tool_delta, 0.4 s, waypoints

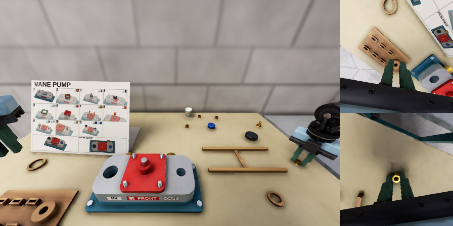R 494 393 306, 1 100 0, 56 0 -83, 17. L -386 223 206, 0 100 1, 87 0 50, 14. Base. Camera 408, 0 51 86, 100 0 0

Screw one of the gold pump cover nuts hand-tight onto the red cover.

R494497490500500496483 B500500500
